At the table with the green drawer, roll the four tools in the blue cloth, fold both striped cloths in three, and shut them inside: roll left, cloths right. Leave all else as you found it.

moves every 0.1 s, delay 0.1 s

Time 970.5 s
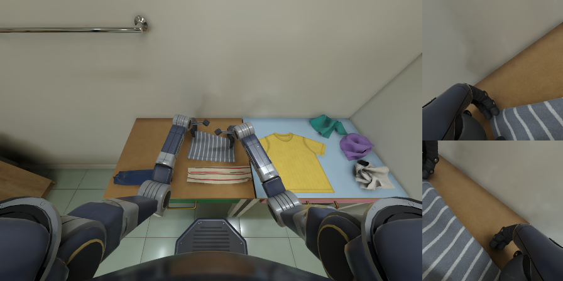C554 R527664367496600497500503600069t515505624i523587624m505592623r490540565l479539559e561628272 L475664382505600500500500400032t515478624i523431625m506430624r490459565l479461560e452624280 E500554

R500501503t500503501i501498501m500497502 L500500500i500503500m500504500l501499497
R499501503i501497501m501497502 L499500501t500495499i500503500r500500497l501499497
R499501502t500502500 Lt500499500r500500497
R500502502m501499501 L500500501t499508501i501497500m500498501r500499503l500501503
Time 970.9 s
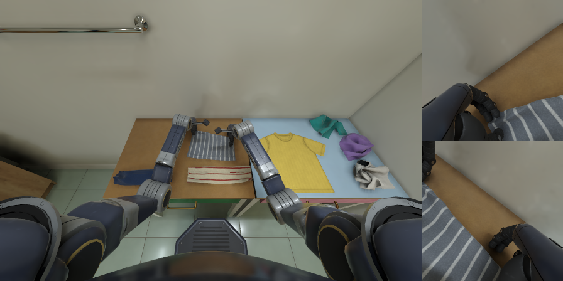C554 R527664369496600497500503600062t515509625i524585625m505587624r490540566l479539559e561627274 L475664382505600500500500400016t516466623i523436625m506434624r490459562l479460556e452624281 E500554

R500502502m501500501 L500500501t499508502i501495501l500501504
R499502503499500499500 L500500501m500497502
R499502503 Li500497501r500500502
R500502502m501504502 L500501501t500502500i500498500m500497501
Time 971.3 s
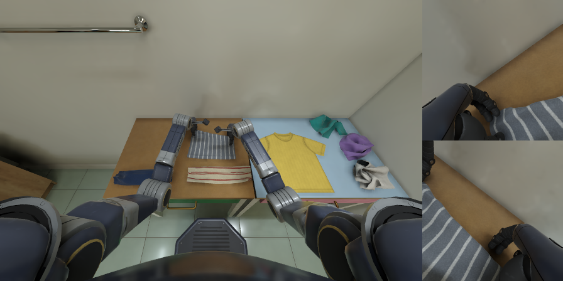C554 R527664371497600497500503600058t515510624i524584626m506582625r490540566l479539559e560626275 L475664383505600500500500400025t515473624i524432626m506434625r490458564l479461559e453623282 E500554

R500502501 Lr500501501
Rt500499500
R500502500m501506501 Li500501500
Rm501507501 Li500502500
Rm501508501
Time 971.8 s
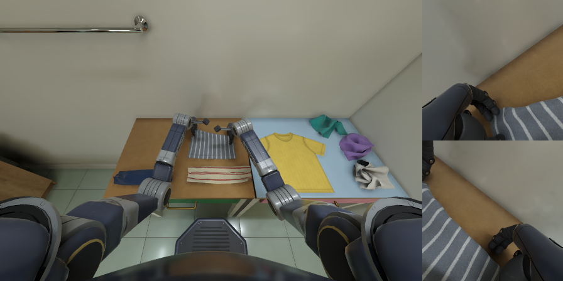C554 R527664372497600497500503600058t515510624i524584626m506581625r490540566l479539559e560626276 L475664384505600500500500400027t515474624i524431626m506433625r490459566l479461559e453623282 E500554

Rm501508501
Rm500508501
Lt500497501i500504500m500502501
L500499499500501500500t501497500i499503500m500501500
L500496498t501492498i499505499m500504499r500500498l500500498
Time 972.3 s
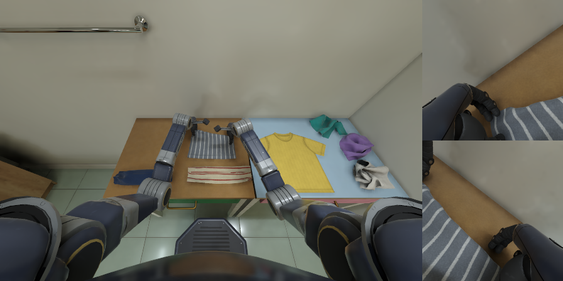C554 R527664372497600497500503600060t515509624i524584626m507585625r490540566l479539559e560626276 L475664384505600500500500400026t515474624i524433626m506433625r490459566l479461559e453623282 E500554

L500492496500502499500t501490497i499506498m500506498r500500497
L500489492i500505499l501500497
L500490485500502499500r500500497
L500493479t499506502i501496501m500497501r499500502l500500502
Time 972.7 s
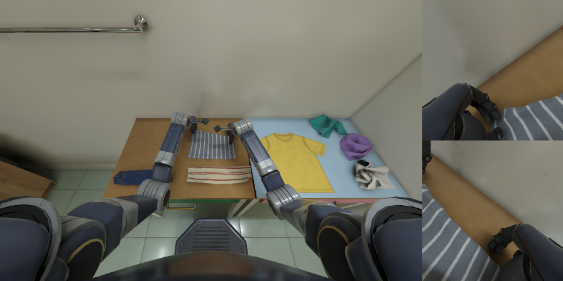C554 R527664372497600497500503600060t515509624i524584626m507585625r490540566l479539559e561626276 L475661382506600500498500400009t516464622i523440624m506439624r491459563l479461557e452624281 E500554

Rm500505502 L500498474l500500502
L501501472r500500502
L501504477r500500502l500500502
L501507484l500500501
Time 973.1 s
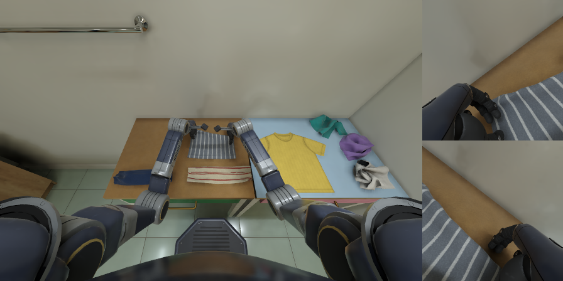C554 R527664372497600497500503600060t515509624i524584626m507585626r490540566l479539559e561626276 L475659371507600500497500400018t515469624i524437625m506436625r490460565l479461558e451628272 E500554

L501509491r500500501
L500510495
Rm499505501 L500508497
L500505498
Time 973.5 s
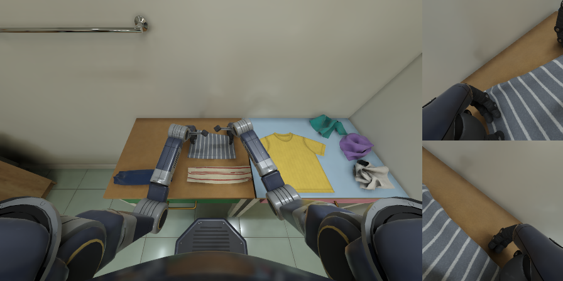C554 R527664372497600497500503600060t515509624i524584626m507585626r490540566l479539559e561626276 L475663366507600500497500400019t515470624i524436625m506436625r490460566l479461559e450630267 E500554

hold
Rm500504500
hold
Lt500502501
Lm500500501
R500502498 L500503498
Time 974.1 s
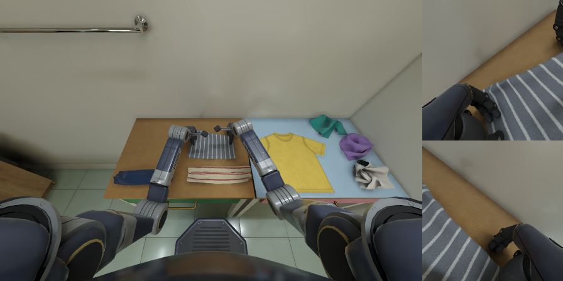C554 R527664372497600497500503600060t515509624i524584626m506585625r490540566l479539559e561626277 L475664366507600500497500400018t515469624i524436625m506436625r490460566l479461559e450630267 E500554

R500502496m500503501 L500504496
R500502493 L500504493
R500502491500500500500 L500504490t500503501
R500503489m500499501 L500504488t500504501
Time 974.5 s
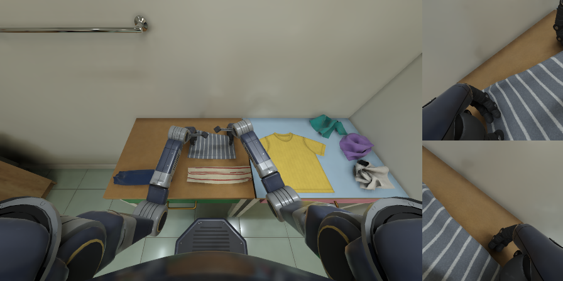C554 R527664371497600497500503600062t515509624i524584626m506588626r490540566l479539559e560626275 L475664365507600500497501400017t515468624i524436625m506436625r490460566l479461559e450631265 E500554

R500502489m500496500 L500504488t500505501
R500502492m500495500
Rm500494500 Lt500506501
Rm500499500 Lm500500499
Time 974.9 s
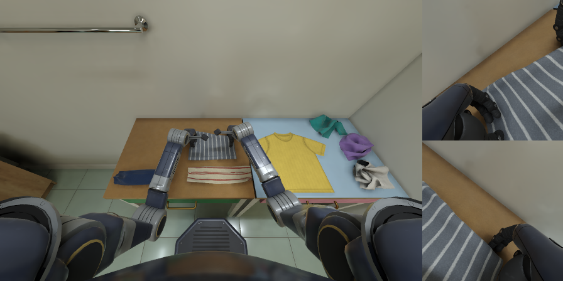C554 R527664367497600498500502600062t515509624i524584626m506588626r490540566l479539559e560628272 L475664362507600501497501400017t515469624i524436625m506436626r490460566l479461559e450631263 E500554

R500500500500500500500t500505500i500498500m500498500 L500500500500500500500
Rt500510500i500496500m500496500r500500497l501500497 Lt500506501
Rm500496499
Rt500508499i500495499m500495499r500500497 L500500498t500503500m500500501
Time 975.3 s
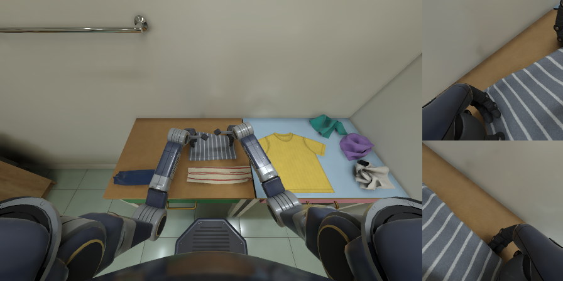C554 R527664367497600498500502600053t515516624i524581626m506586626r490540564l479539558e560628272 L475663362507600501497501400021t515472625i524436625m506436625r490460566l479461559e450631262 E500554

Rt500507499i500495499m500495499r500500497l501500497
R500499499t500505499i500495500m500496500 Lt500501500
Rt500502500m500497500r500500497
Ri500498500m500498500r500501498l500501499 Lt501500500
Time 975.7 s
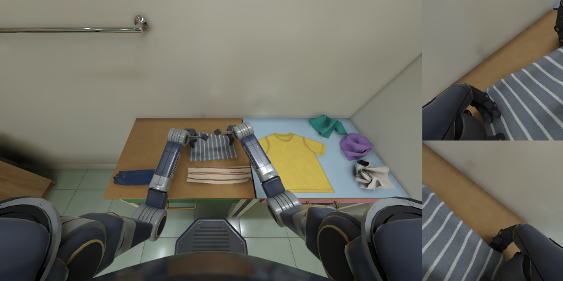C554 R527664367497600498500502600040t515523623i524576625m506580625r490540561l480539555e560628272 L475663362507600500497501400022t515473625i524436625m506436626r490460566l479461559e450631262 E500554

Ri500498500 Lt500499500
Ri500499500m500499500r499501500
R500499498t500495501i500504501m500502501r500500501l500500501 L500500498t500499500
R500500497t500486501i500512501m500508501r500500504l500500502 Lt500498500
R500500496t500482501i500515500m500511501l500499505 L500501497
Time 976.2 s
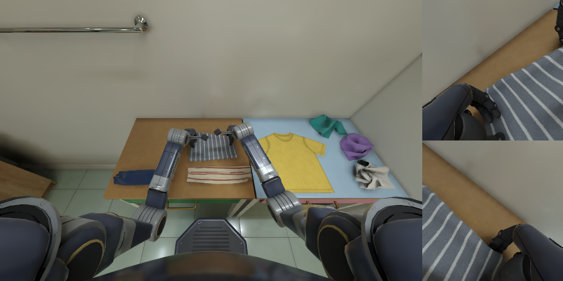C554 R527664367497600498500502600043t515520624i524577626m506580625r490541560l479540554e560628271 L475663361507600500497501400020t515472625i524436625m506436626r490460566l479461559e450631262 E500554

R500500495501500500500t500486500m500510500 L500501495
R500500494m500507499r500500502 L500501494
R500500494r500500502 L500501494
R500500494i500501500m500501500r500500502l500500501 L499501495
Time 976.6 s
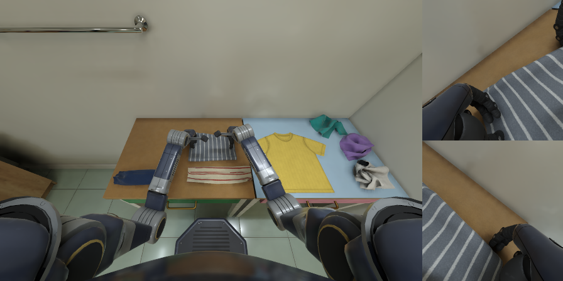C554 R527664365497600499500501600071t515504625i524590626m506591625r490541564l479539559e560629269 L475664360507600501497501400018t515469624i524436625m506436626r490460566l479461559e449632261 E500554

R500500494501500501500m500499501 L499502495499500500500
R500500494 L500502494t500502500
R500500494 L500502494
Rm500499500 L500502495
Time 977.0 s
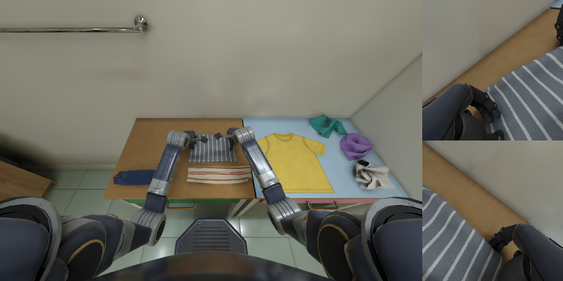C554 R527664363496600500500500600072t515504625i524590626m506591626r490541565l478539560e560630267 L475664358507600500497500400017t515469624i524436625m506436625r490460566l479461559e449632259 E500554

R500501497 Lt500503501
Rm500498500
Lt500503501
Rm500498500
Lt500504501
R500500499t500504500i500496500m500495500
R500497499t500511500i500489500m500488500 Lm500500499
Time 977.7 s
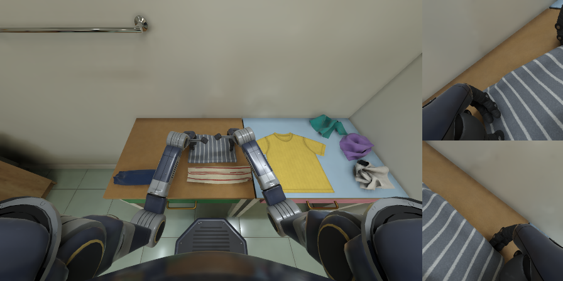C554 R527664362496600500500500600072t515504625i524590626m506591625r490541565l478539560e560630266 L475664358507600500497500400018t515469624i524436625m506436625r490460566l479461559e449632259 E500554

R500494499t500511500i500489500m500488500
R500489499501500501500t500510500i500489500m500488500 Lt500504501
R500486499t500510500i500488500m500488500
R500488498500500501500t500509500i500487500m500488500 Lm500500501
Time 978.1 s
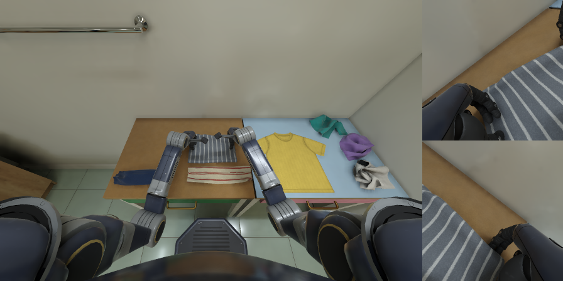C554 R527661362496600500500500600048t515515625i524578626m506578625r490541565l478539560e560630266 L475664358507600500497500400018t515469624i524436625m506436624r490460566l479461559e449632259 E500554

R500492498t500510500i500494500m500494500
R500497497t500506500i500494500m500495500
R499499497500500501500t500503499i500496499m500497499l500500499 Lt500505500
R499500497t500503500i500497500m500497500l501500500
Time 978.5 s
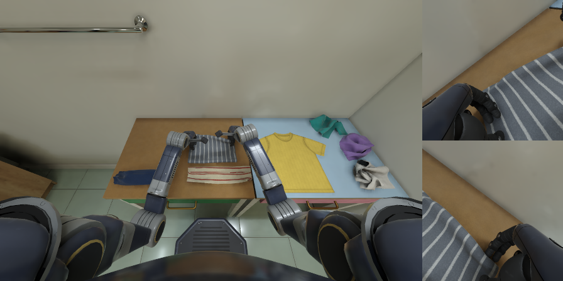C554 R527658361495600500500500600026t515526625i524567626m506567626r490541565l478539560e560630266 L475664358507600500497500400018t515470624i524436625m506436625r490460566l479461559e449632259 E500554

R500500498500499500500t500504499i500498499m500498499
R500500498500499500500t500508498i499497499m500497499r500500498l500500498 Lt500503501
R499500497t500501500i500501500m500501500r500500501l499500500
R499501497i500502501m500501501l500500501 Lt500502501m500499500
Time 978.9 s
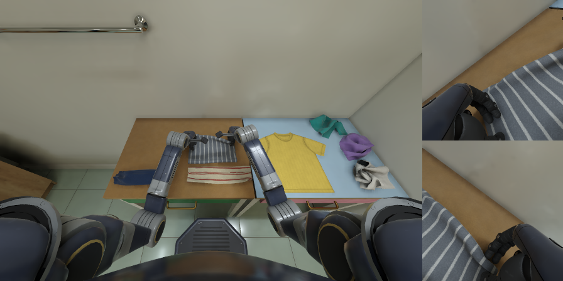C554 R527658360494600500499500600017t515531624i524563625m506563625r490541565l479539559e560630265 L475664358507600500497500400021t515472624i524436625m506436625r490460566l479461559e449632259 E500554

R500501497 Lt500501501
R500501497
R500501497500499501500
R499501497
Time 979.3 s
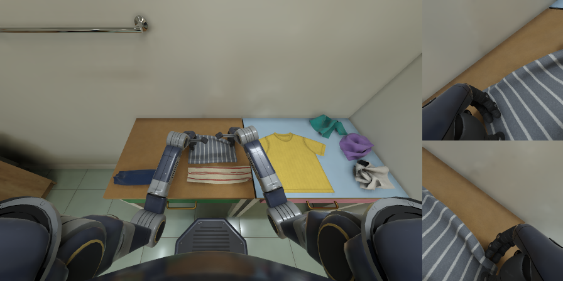C554 R527659359494600500499500600020t515530624i524565626m506564626r490541566l479539560e560631264 L475664357507600500497500400020t515471625i524436625m506436625r490460566l479461559e449632259 E500554

R499503498
R500506498 Lt500501500
R500508498
R500509499
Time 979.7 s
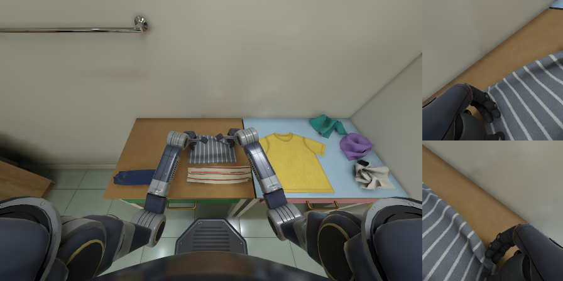C554 R527660359493600500498500600020t515530624i524565626m506564626r490541566l479539560e559631263 L475664358507600500497500400020t515471625i524436625m506436625r490460566l479461559e449632259 E500554

R500509499
R500506498
R500503499
R500503499
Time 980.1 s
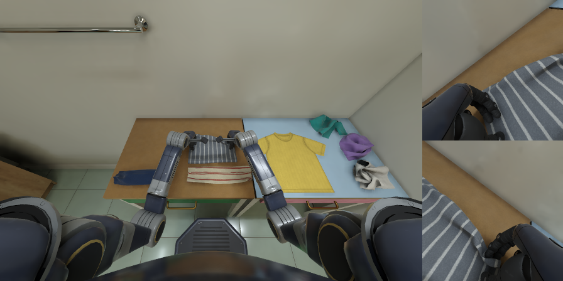C554 R527664359493600500498500600020t515530624i524565626m506564625r490541566l479539560e559631261 L475664357507600500497500400020t515471625i524436625m506436625r490460566l479461559e449632259 E500554

R500503498 Lt500501500
R500503498 Lt500500499
Rm500501500 Lm500501500
Ri500500499
Rm500502501
L499503499t500499501
Rt499500500 L499504498
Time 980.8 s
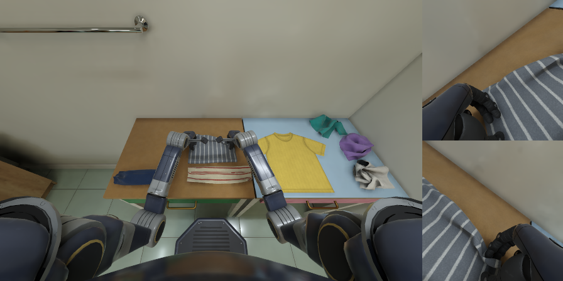C554 R527664359493600501498499600020t515530624i524564625m506564625r490541566l479539560e559631261 L475664358507600500497500400020t515471624i524436625m506437625r490460566l479461559e449632259 E500554

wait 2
Ri500500501 Lm500499500
Rm500501502
Rt500504500i500497500m500497501 Lt500495500i500505500m500505500
Ri500495500m500496500 Lm500504500
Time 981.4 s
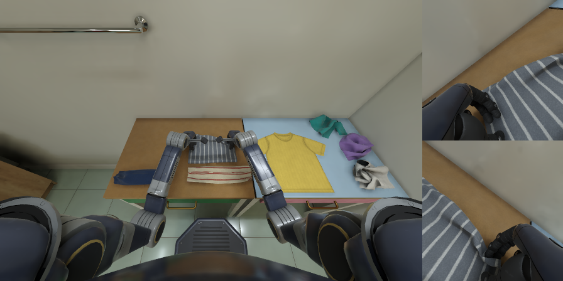C554 R527664359493600501498499600019t515530624i524565625m506564625r490541566l479539560e559631262 L475664358507600500497500400019t515470624i524436625m506436625r490460566l479461559e449632259 E500554

Rt500504500i500495500m500495500 Lt500495500i500505500m500505500
Rt500504500i500495500m500495500 Lt500500499i500505500m500505500
Rt500505500i500494500 Lt500501500i500505500
Rt500505500i500494500m500496501 Li500505500m500505500
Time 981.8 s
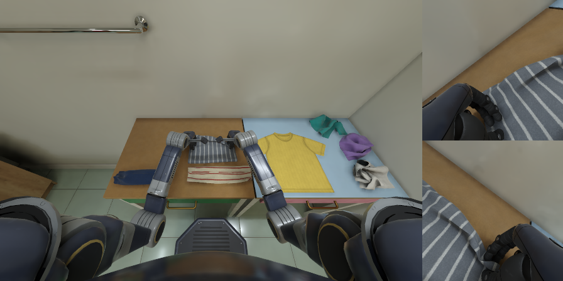C554 R527664359493600501498499600010t515533625i524559626m506558625r490541566l479539560e559631262 L475664358507600500497500400009t515468624i524443625m506443625r490460566l479461559e449632259 E500554

Rt500506500i500494500m500496501 Li500505500m500505500
Rt500507499i500493499m500495500 Li500505500m500505500
R500504498t500507499i500493499m500495500 Li499506499m500505500
Rt500508500i499494499m500497500 Lm500505500
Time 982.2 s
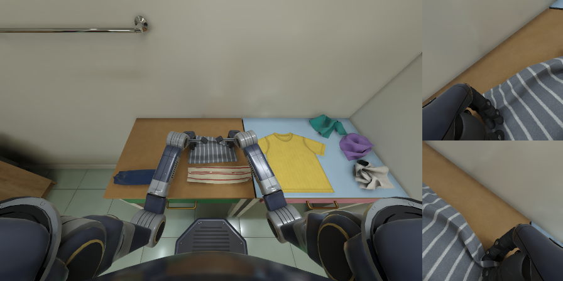C554 R527664359493600501498499600001t515537625i525552626m506554626r490541566l479539560e559631262 L475664358507600500497500400005t515469625i524449626m506448626r490460566l479461559e449632259 E500554

Rt500507498i498497499m500498499r500500499l500500499 Lt500497499i499502499m500501499
Rt501512496i498494498m500495498r500500497l500500498 L500505499t500492498i499502499m500502498r500500499
Rt501514495i498492497m499493497l501500497 Lt500489497i499503499m499503498r500500497l500500497
Rr500500497 Ll501500497
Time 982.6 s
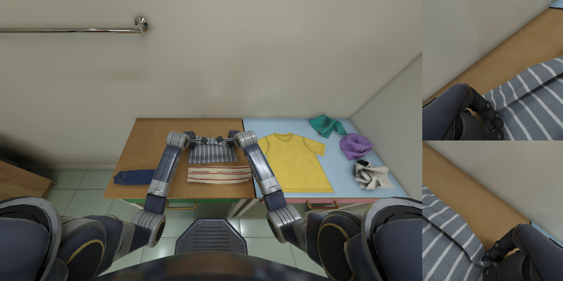C554 R527663359493600501498499600000t515538625i525552626m507553626r490541565l479539559e559631262 L475664358507600500497500400000t515466624i523453624m506450624r490460566l479461559e449632259 E500554

Rr500500497l501501497 Lr500500497
Lr500500497l501499498
Rr500500497l500500498 Ll500500498
Rl500500498 Lr500500497l500500498
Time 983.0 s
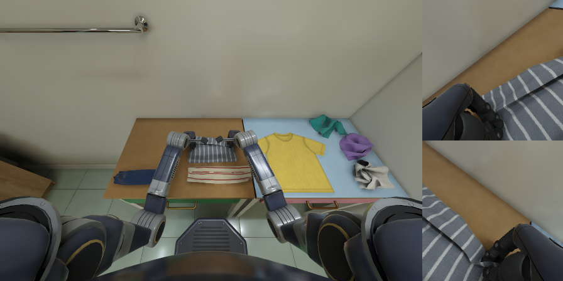C554 R527663359493600501498499600000t514538626i525551626m506552626r491541561l479540555e559631262 L475664358507600500497500400000t515465624i523455624m505451625r490460562l479460556e449632259 E500554

Rr499500497l500500498 Lr500500497l500500498
Rl500501498 Ll500499498
Rr500501497l500501498 Lr500499497l500499498
Rr500501498 Ll500499498
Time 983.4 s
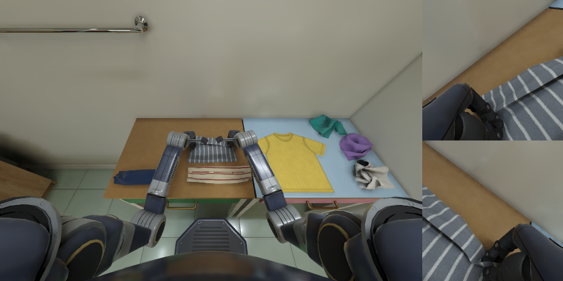C554 R527663359493600501498499600000t514538626i525551626m506552626r490541558l479540553e559631262 L475664358507600500497500400000t515465624i523455624m505451625r490460559l479460553e449632259 E500554

Rl500501499
Rr500501499l500501499 Lr499499499l500499499
hold
Rr500501499 Lr500498499
Rr499501499
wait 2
Rt501513496i497494498m500495498
R500504499t501503499i499504501m501505500r500499502l500499501
R500504501t501485500i501519502m501520501r500499503l501498506
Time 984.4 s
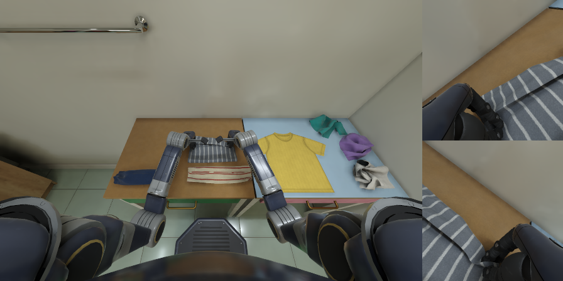C554 R527663359493600501498499600000t514538626i525551626m506552626r489543556l478542551e559631262 L475664358507600500497500400000t515465624i523455624m505451625r490457556l478458551e449632259 E500554

R500504502t501474499i501528500m500526500r500499506
R500504502t500472499i499525499m500526500r500499505
R500504502499500499500t500477498i497523496m499521499l500500502
R500503503t500485497i497516496m499516499r500500502l500500502
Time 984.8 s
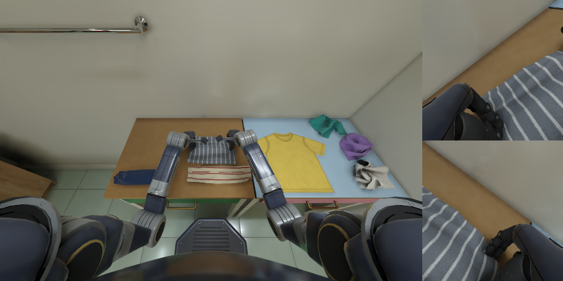C554 R527664360493600500498499600048t515514625i524577626m506578625r490541562l479540557e559631263 L475664358507600500497500400000t515465624i523455624m505451625r490457556l478458551e449632259 E500554

R500503503r500500502
R500502503499500500500t500498500i501499501m500505501r500499503l501499502
R500502503t500509501i501492502m500496501r500499502l501500500
R500502503t500514501i501490502m501493501r500500497l501500497
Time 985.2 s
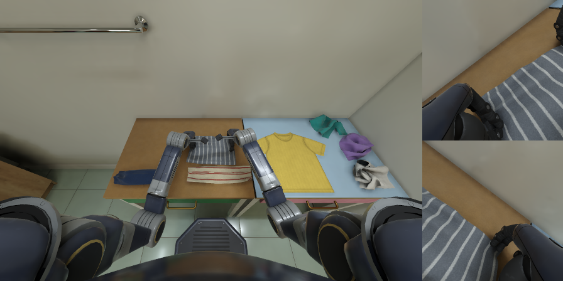C554 R527664362494600500498500600070t515504623i522589623m506588623r490541564l478539559e560630265 L475664358507600500497500400000t515465624i523455624m505451625r490457556l478458551e449632259 E500554

R500502502t500512501r500500497l501500497
R500502502t500508500i500496500m500495500r500500497l501500497
R500502502498500499500t500505500i500497500m500496501r500500497l500500498
R500502503t500503500l500500498
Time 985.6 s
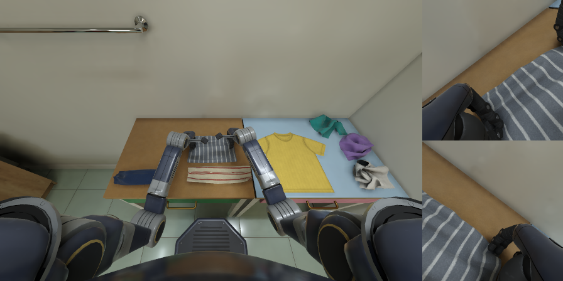C554 R527664363494600500498500600047t516517624i523579625m506581624r490540562l479539556e560630266 L475664358507600500497500400000t515465624i523455624m505451625r490457556l478458551e449632259 E500554

R500502503t500501500i500498500m500497501r500501498l500501498
R500502502i500498500l500501500
R500502502m500499501r500501501
Rr500500502l500500502
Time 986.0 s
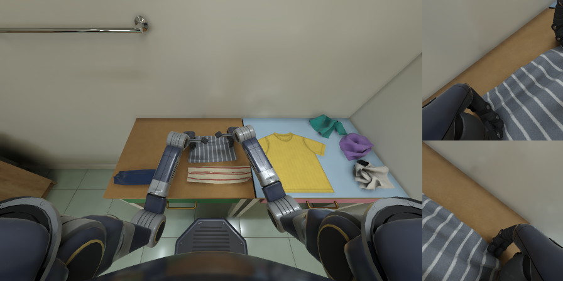C554 R527664365495600499498501600042t516519624i523576625m506576624r490541559l479540554e560629268 L475664358507600500497500400000t515465624i523455624m505451625r490457556l478458551e449632259 E500554

R500502501i500499500r500500503
Rl501499502
Rr500500502
Rl500499502
Rr500500501
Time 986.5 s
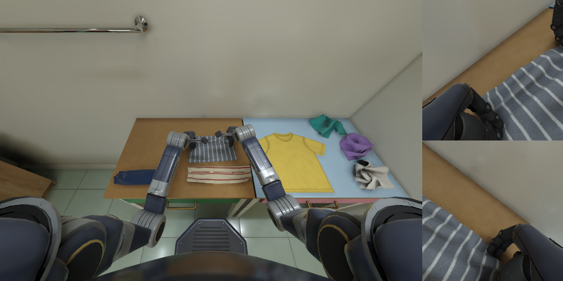C554 R527664365495600499498501600040t516519624i523574625m506574624r490541563l479539557e560629269 L475664358507600500497500400000t515465624i523455624m505451625r490457556l478458551e449632259 E500554

Rm500502501r500500501l500500501
R500500499t499500500r500500501
R500497498t499499500i500501500m500503501r500500502l501500501
R500491498500500501500i500502500r500500502l500500502
R500486499
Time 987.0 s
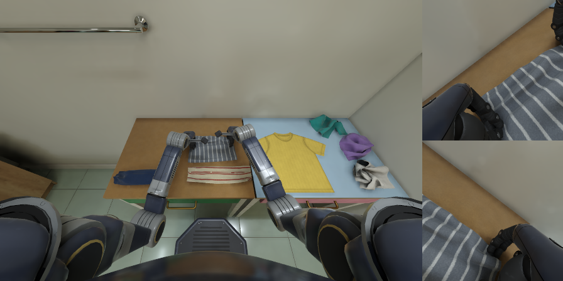C554 R527663365495600498498501600042t515518624i523575625m506576625r490540565l479539559e560629269 L475664358507600500497500400000t515465624i523455624m505451624r490457556l478458551e449632259 E500554

R500484498
R499484498501500501500
R499488499
R500493499
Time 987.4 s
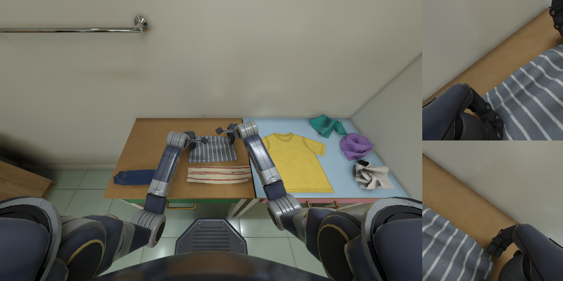C554 R526656364493600500498500600043t515518624i523576625m506576625r490540566l478539560e560629270 L475664357507600500497500400000t515465624i523455624m505451625r490457556l478458551e449632259 E500554

R500496499
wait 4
R500500500
hold
R500500500
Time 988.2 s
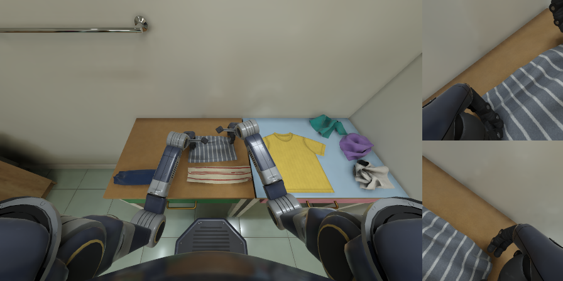C554 R527655364493600500498500600043t515518624i523576625m506576625r490540566l478539560e560629270 L475664358507600500497500400000t515465624i523455624m505451625r490457556l478458551e449632259 E500554

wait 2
Rt500508500i500493500m500492500
R499500499t500511500i500489500m500488500
R499501497500499500500t500510500i500489500m500489500
R499501496t500502500i501500500m500499500l501500499
